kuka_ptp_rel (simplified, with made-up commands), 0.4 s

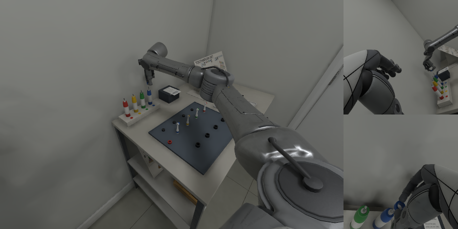R joints 77 49 -61 60 66 -62 41, 882 -349 186, 3 9 -100, 99 -16 1, 6, tips 17 35 122, 19 67 123, 7 47 74, -11 45 66. L joints 42 31 24 133 79 -93 4, 562 226 369, 42 -51 -75, -44 61 -66, 104, tips 9 10 133, 25 -112 135, 6 -113 135, -11 -113 131. Torso joints 681. Base. Head -32 37. Camera 131 -46 553, 67 -42 -61, -53 -85 0

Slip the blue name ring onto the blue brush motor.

R: PTP_REL {A1 -0.18, A2 -1.73, A3 0.18, A4 -3.54, A5 1.26, A6 1.84, A7 -3.99}
R: GRIP(0.0)
L: PTP_REL {A1 -0.04, A2 0.01, A3 0.07, A4 -0.01, A5 0.06, A6 0.00, A7 -0.03}
